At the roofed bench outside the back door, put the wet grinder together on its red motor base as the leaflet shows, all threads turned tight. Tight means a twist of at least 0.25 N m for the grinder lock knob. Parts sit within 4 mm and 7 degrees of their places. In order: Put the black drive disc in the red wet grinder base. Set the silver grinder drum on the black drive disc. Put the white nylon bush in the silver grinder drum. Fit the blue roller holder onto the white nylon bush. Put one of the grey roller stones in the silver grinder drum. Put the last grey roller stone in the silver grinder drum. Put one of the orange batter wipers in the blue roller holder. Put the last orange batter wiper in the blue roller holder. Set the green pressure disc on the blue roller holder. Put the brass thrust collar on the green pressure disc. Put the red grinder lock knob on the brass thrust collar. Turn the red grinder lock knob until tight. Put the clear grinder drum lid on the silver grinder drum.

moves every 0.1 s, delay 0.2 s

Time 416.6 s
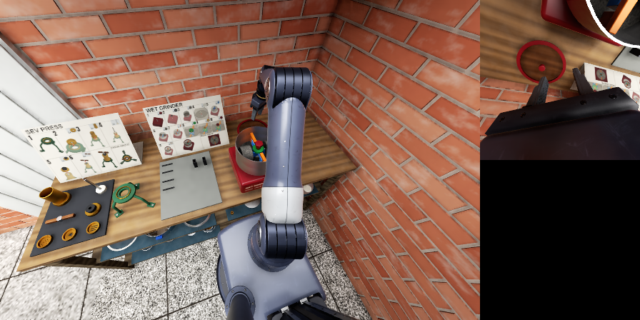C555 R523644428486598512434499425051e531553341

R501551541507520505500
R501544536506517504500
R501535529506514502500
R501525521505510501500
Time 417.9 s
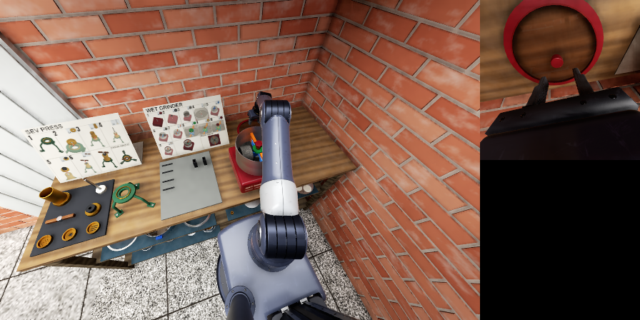C555 R524677455486594531409500459051e531587360

R501517504498500499500
R500525503
R500527500
R500523499
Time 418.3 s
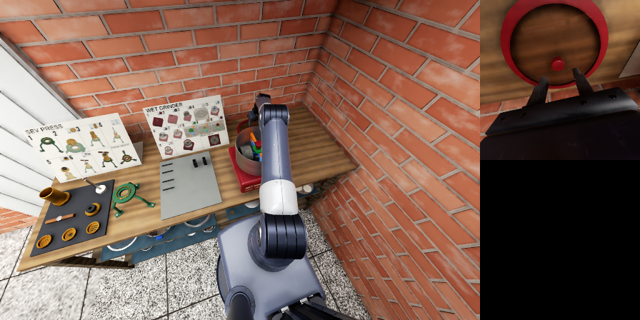C555 R524681456487595530409500459051e531592361

R501515500
R501508500
R500505499
hold
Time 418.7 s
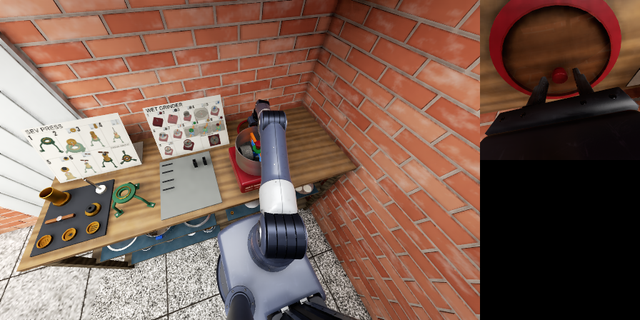C555 R524692456487595529409500459051e531599363

R500499499
R500499499500500500460
R500499499500500500460
R500499499500500500460
R501498499500500500460
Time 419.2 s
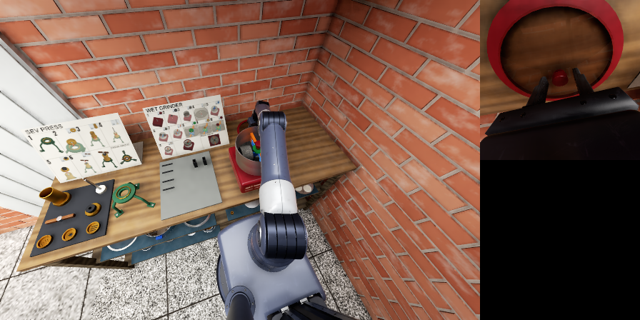C555 R524693456487595529409500459051e531600363

hold
R500499499
hold
hold
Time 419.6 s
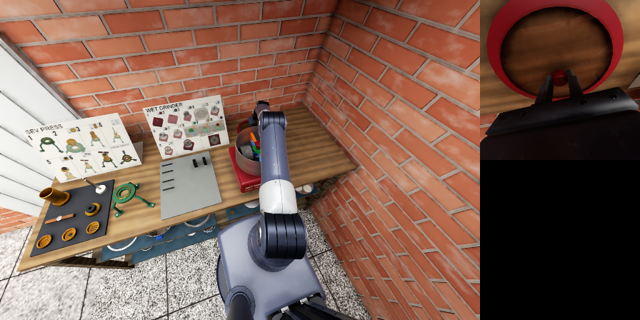C555 R524693456487595529409500459029e531600363

hold
R500489499
R500477499
R501461499
R501450498
R500442495
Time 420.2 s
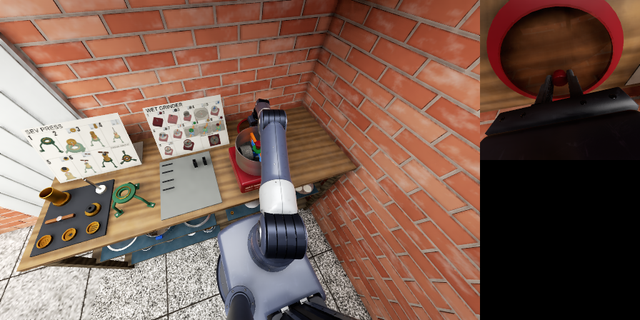C555 R524688456487595529409500459029e531597362

R500438492
R500437488
R500439483
R500443476
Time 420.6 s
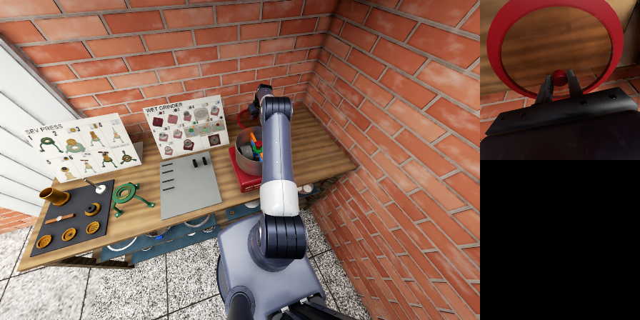C555 R524665454487595530409500459029e531581357

R500447469500499500500
R500452459
R500461452
R500471445499499500500
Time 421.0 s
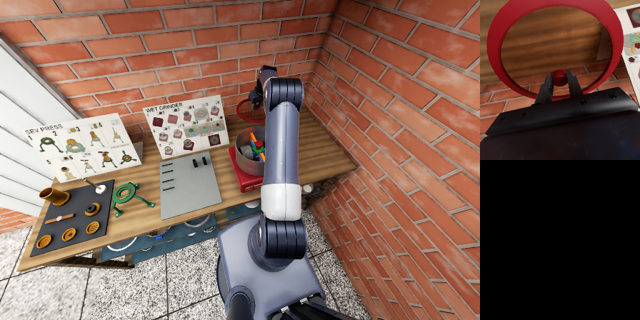C555 R524643446487595530409500459029e531560346

R500480441
R499485439
R499486438
R499485440
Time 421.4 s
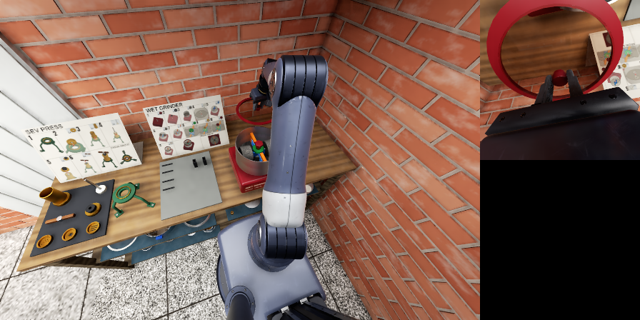C555 R524628425486595529409500458029e531540327

R499484442
R498490448
R498499454499499500500
R498511460
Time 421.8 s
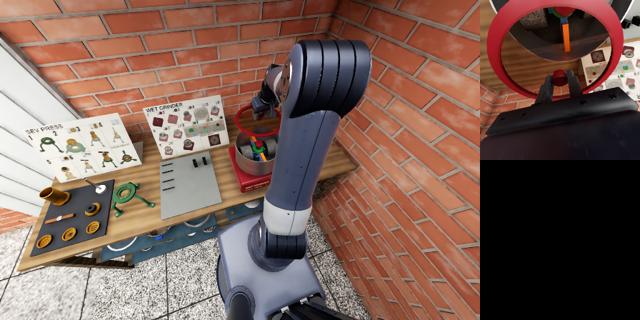C554 R523621397486595530409500458029e530528304

R499519467
R500519478
R500513486
R500507493
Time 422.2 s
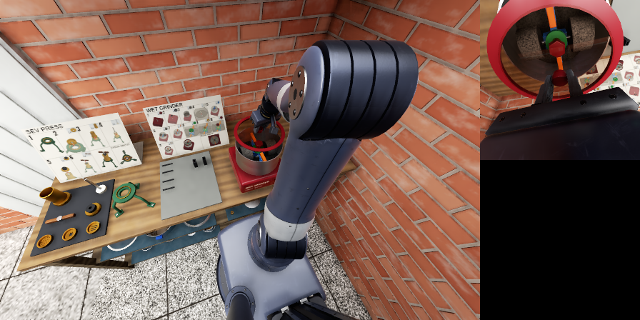C554 R523625379486595529410500457029e530525291

R501504496
R501502498
hold
hold
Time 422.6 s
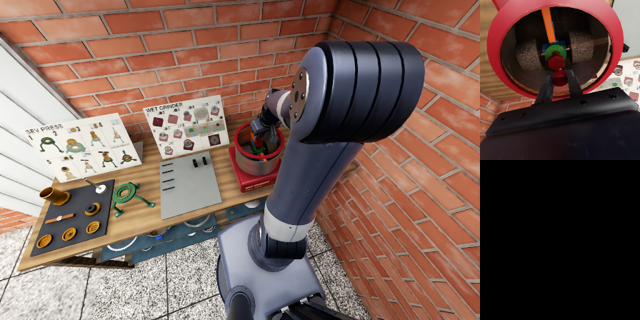C554 R523629375486595529410500457029e530524290

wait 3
R500500500
R501503500
R501505501
R501505501
R501504501
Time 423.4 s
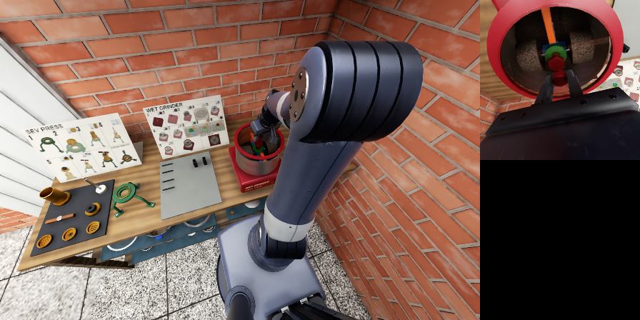C554 R523630375486595529410500457029e530525291

R501504500
R501505499
R500505499
R500505500
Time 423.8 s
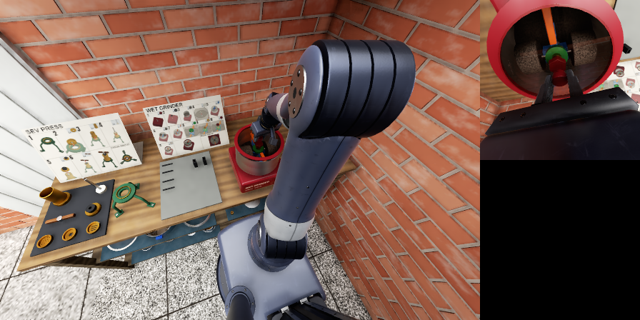C554 R523632376486595529410500457029e530525293

R500505500
R501504500
R501503499
R500499500
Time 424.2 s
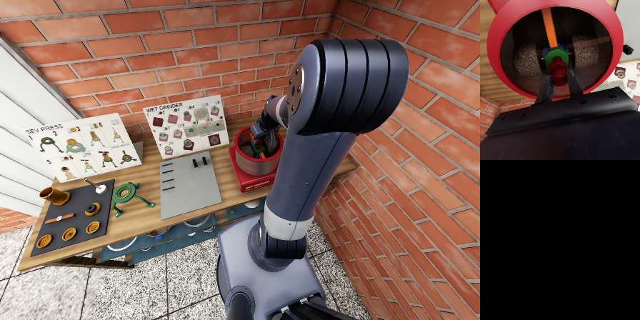C554 R523635376486595528410500457029e530525295

hold
hold
hold
hold
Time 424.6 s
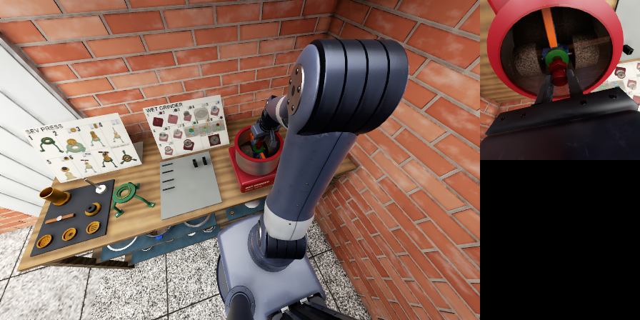C554 R523635376486595529410500457029e530525295

hold
R500500499500500500517
hold
hold
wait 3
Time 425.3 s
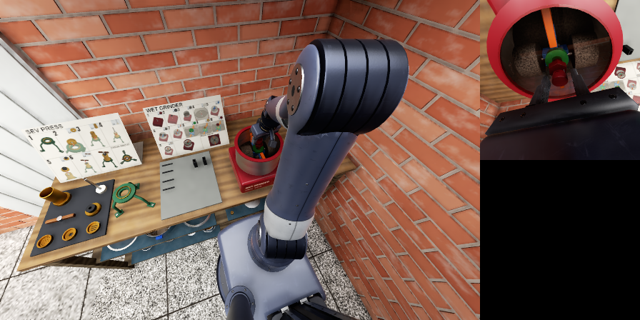C554 R523635376486595529410500457046e530525294

R501495500
R501486500
R501475497
R501465491
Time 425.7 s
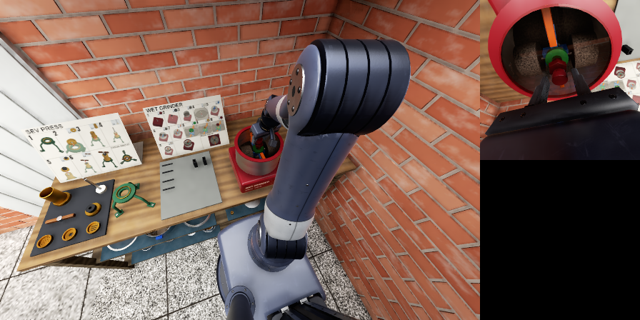C554 R523634376486595528410500457046e530525294

R501462485
R501467480
R501476482
R501484487
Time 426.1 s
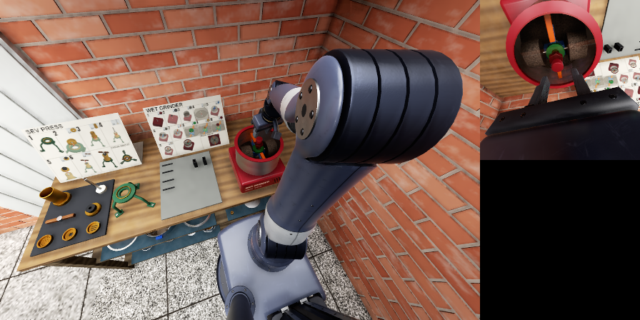C554 R523621372486595529410500457046e530523283

R500491493
R500495496
R500497498
hold
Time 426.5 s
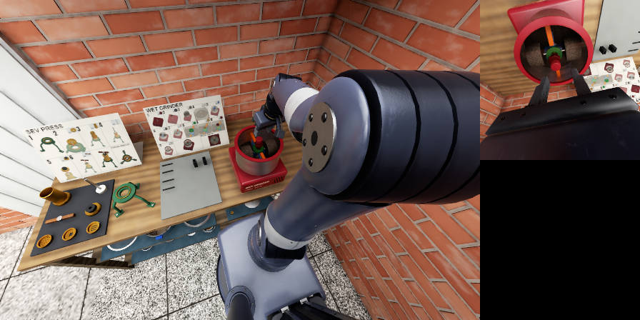C554 R523613366486595529410500457046e529523273

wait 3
R501500500
hold
R501500501
hold
hold
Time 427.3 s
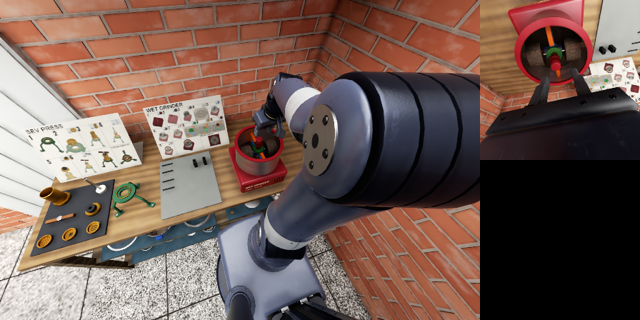C554 R524612366486595529410500457046e529523272

hold
hold
hold
hold
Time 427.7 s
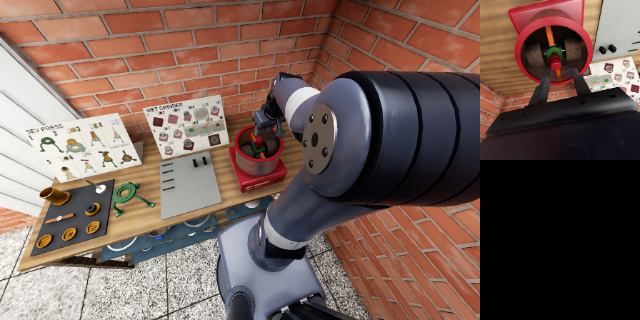C554 R524613366486595529410500457046e529523273

hold
hold
hold
hold
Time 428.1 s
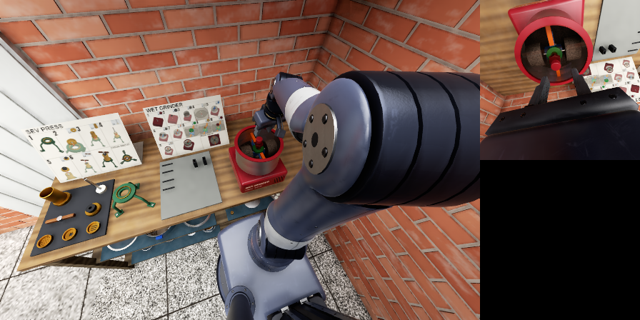C554 R524613366486595529410500457046e529523273

done
